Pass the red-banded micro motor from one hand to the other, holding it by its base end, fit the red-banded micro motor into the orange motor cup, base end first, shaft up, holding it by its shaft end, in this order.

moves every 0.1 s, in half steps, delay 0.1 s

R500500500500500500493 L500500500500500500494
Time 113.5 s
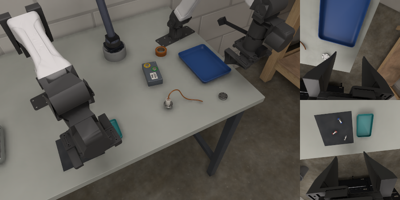C551 R449646331499600503582499557075 L570649415499600501582500558075

R493500500496510500500 L483492494494506499500
R480500502488524500494 L454480483484516499487
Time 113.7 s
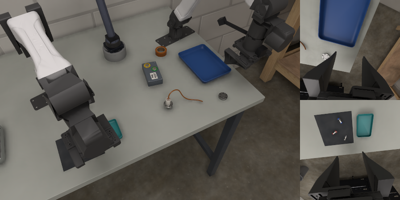C551 R449646331499600503582499557068 L570649415499600501582500557069

R470502503483534501500 L424468474475524499500
R467500503478538501493 L407462468469530497494
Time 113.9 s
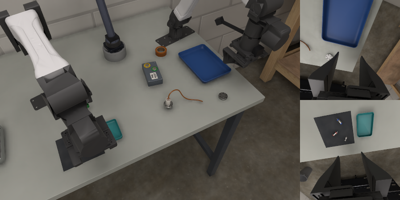C551 R447647331498600500588501548062 L565648413499600496585503553062

R470502503478538501500 L400464464467532496500
R472504504479538499494 L399468466466532498494
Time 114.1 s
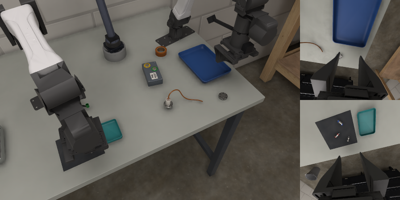C551 R444647332497600494592505539055 L556644410499599486589507544056

R474508505481540500500 L397474465468532499500
R474510505481540500493 L397478465468532499493
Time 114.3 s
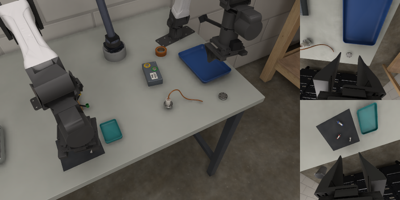C551 R442648332496599488596507527049 L546642407498597476593511534050

R474512505481538500500 L397480465468532499500
R472512504479538499493 L395482465466530498494
